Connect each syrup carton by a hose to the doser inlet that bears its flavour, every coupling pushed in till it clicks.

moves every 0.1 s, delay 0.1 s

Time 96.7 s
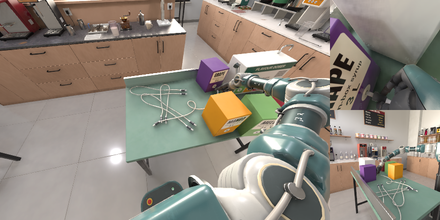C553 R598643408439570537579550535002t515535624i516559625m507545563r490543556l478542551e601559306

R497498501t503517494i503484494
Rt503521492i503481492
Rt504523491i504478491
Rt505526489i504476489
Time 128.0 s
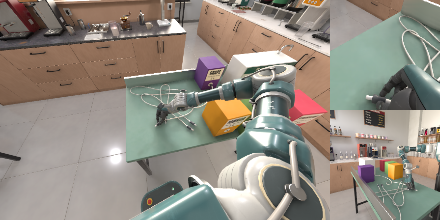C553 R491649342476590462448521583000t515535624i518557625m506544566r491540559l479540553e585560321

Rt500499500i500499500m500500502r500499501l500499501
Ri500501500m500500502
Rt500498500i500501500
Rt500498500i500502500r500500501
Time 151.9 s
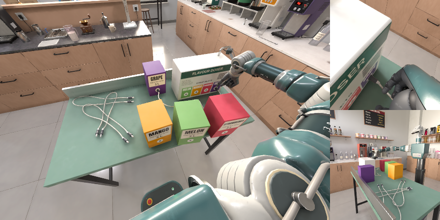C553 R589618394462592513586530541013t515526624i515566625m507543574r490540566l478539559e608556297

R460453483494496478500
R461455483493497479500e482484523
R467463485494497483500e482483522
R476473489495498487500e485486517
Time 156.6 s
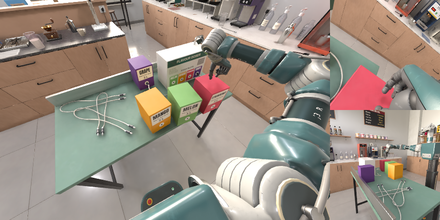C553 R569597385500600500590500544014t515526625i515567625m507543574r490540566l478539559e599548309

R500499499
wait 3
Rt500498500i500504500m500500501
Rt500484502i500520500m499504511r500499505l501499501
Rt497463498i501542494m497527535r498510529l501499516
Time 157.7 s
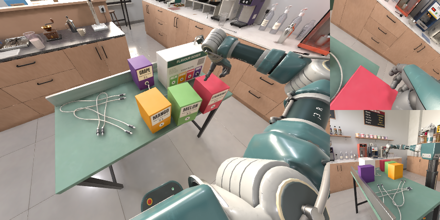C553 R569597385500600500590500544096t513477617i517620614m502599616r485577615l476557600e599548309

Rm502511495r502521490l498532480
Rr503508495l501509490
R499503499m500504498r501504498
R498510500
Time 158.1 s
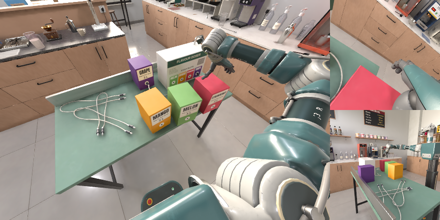C553 R569597385500600500590500544096t515463606i521629607m504629609r487629605l469623586e599548309

R496517501501501501500
R496521501
R497521500500501500500
R498518499
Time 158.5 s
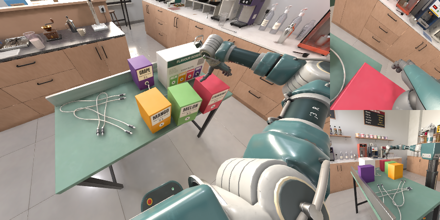C553 R568603386499600500590500544096t515463606i521629607m504630608r488631604l470623586e598549310

R499513499
R500510498
R500506498
hold
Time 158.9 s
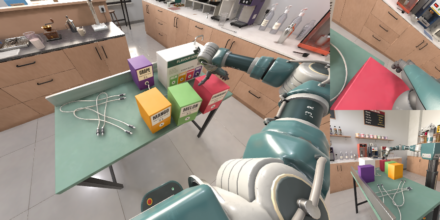C553 R568609386500600500590500543096t515463606i521629607m504630608r488631604l470623586e597551310

hold
R499499499t500503503i500498503m500497503r500497503l501497504
Rt500509507i500492507m500491507r500491507l502492509
Rt500512509i500489510m500488510r500487510l502488511
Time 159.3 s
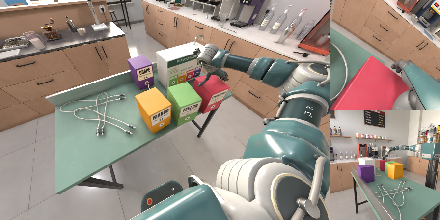C553 R568610386500600500590500543096t515465608i521629608m504629610r488630606l471621588e597551311

Rt500511508i500487510m500488509r500487509l501488510
Ri500492506m500488508r500488508l500489508
Rt500512506i500491503m500497499r500498501l500502499
Rt501527510i499483505m500493499r500495502
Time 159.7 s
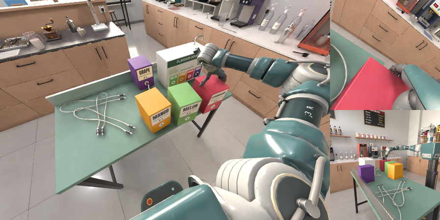C553 R568610387500600501590500543096t515473614i521620616m504619619r488619615l472607600e597551311

Rt503544512i499475506m500489500r500492503
Ri499475507m500487502r500492503
Rt502546509i499469509m500482505l500497502
Rt502547508m500481505l500496503
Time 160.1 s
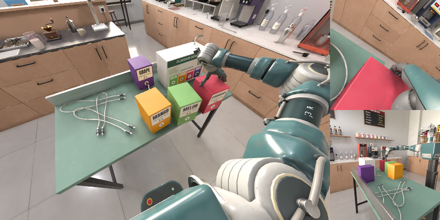C553 R568610387499600500590501543096t516477618i521619615m504619616r488620614l472613596e597551311

Rt501546508
Rt501545508
hold
R499499498
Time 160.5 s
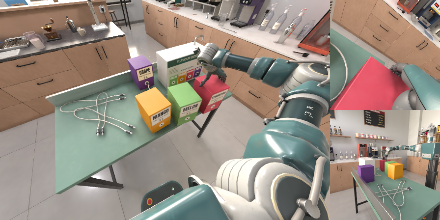C553 R568610387500600500590500543096t516479618i521620615m504619617r487620614l472607600e597551311

R499497498i500467510
R502495500
R505493502
R511493505501500500500
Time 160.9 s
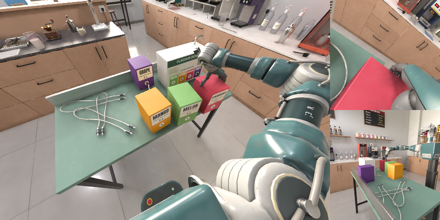C553 R569609386500600500590500544096t516478618i521619616m504618618r487619614l472607600e597551310

R516493509501499501500
R519494511t500546508i500471507m501484503r501494502
R519494511500499500500
R518494510500499500500t496547509
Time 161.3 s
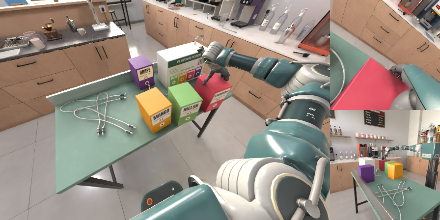C553 R574609390500600500589500545096t518476617i520617617m503616619r487617615l472608600e599551309

R518494509
R518494509500499501500
R518494509t496547509m501485503r501495502
R518494509501499501500
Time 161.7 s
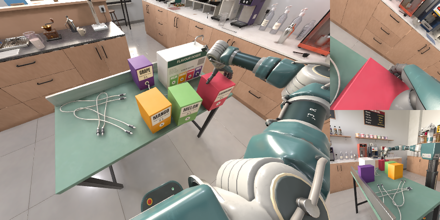C553 R581609393500600500589500546096t516476617i520616617m504616619r487617615l472608600e599551309

R519494510501499500500
R519495510500499500500
R518495510500499500500
R518494509500499501500
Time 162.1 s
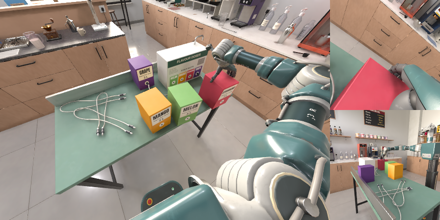C553 R587609397500600500588500548096t516475617i521616617m504616619r488617615l472608600e599552308

R518494509500498501500
R519494509
R518495509e496495503
R518495509501499501500e496495505
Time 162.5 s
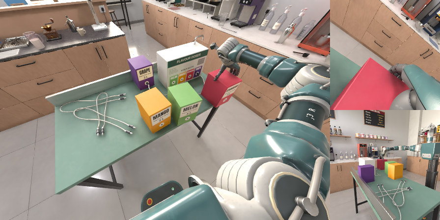C553 R594609401500600500587500550096t515475617i521616617m504616619r488617615l472608600e599552309

R518494509e496498505
R519495510500498500500
R518495510t496547509i500472508
R518495509
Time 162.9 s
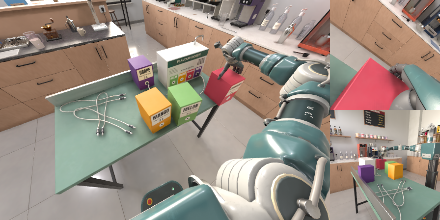C553 R600609405500600500586500551096t515475617i521616617m504616619r488617615l472608600e598551310

R517495508500499501500
R515495506
R512496505500499501500
R508499503
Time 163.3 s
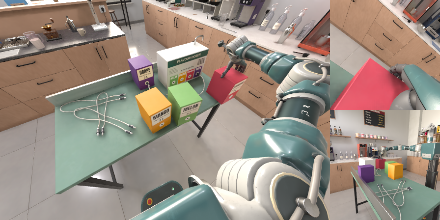C553 R606609409500600500585500552096t515475617i521616618m504616619r488617615l472608600e596551312

R504501500
R502502499
R502503499t500540509i500479506m500489502r500496502
Rt499511505i500493503m500496501r500499501l500501500
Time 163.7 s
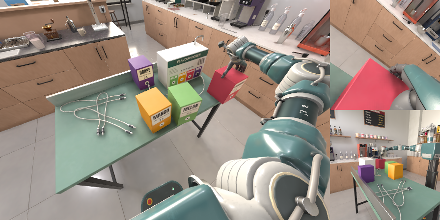C553 R607609410500600501585499553096t514475617i521616618m504616619r488617615l472608600e596552313

R504503500t500499500i500501500m500501500r500501500
Rt498499499i500501499m500501499r500501499l500501499
Rt500500499i500502498m500503498r500502498l500502498
Rt502500499i500502498m500503498r500503497l500503498
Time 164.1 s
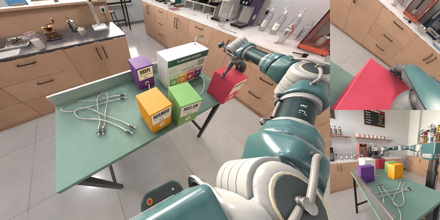C553 R606610410499600501585500553096t514472615i521618617m504617619r488618615l472608599e596552313

Rt500497497i500506496m500506496r500506495l500507495
Rt497493491i500510492m500511492r500511491l499510491
Rt498493490i500510492m500510491r500510492l498512488
Rt499496492
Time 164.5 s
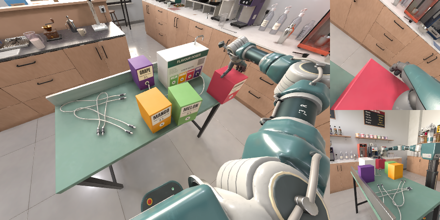C553 R607610410499600500585501553096t515465608i521625611m504626613r488626608l472616593e596552313

Rl498506494
Rl499503496
Rt501499498
hold
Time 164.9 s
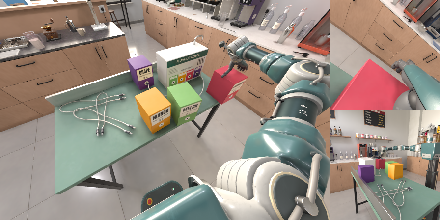C553 R607610409499600500585501553096t513464605i521630607m504630608r488631604l470624585e595552312

Rt502498498
hold
Rt502499498
hold
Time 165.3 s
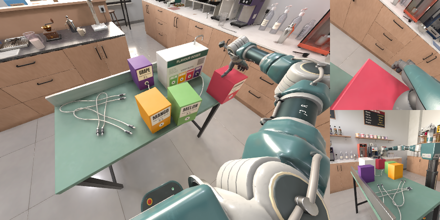C553 R607610409499600500585501553096t514463605i521630607m504630608r488631604l469625584e595552312

Rt502499499
hold
hold
hold
R498492498500500499500t500500501
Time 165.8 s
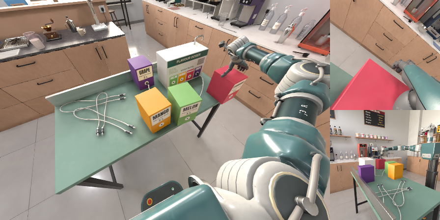C553 R607610409499600500585501553096t516463605i521630607m504630608r488631604l469625584e595552312

R498484498
R499473498t499501501
R500467498500500499500
R499469498
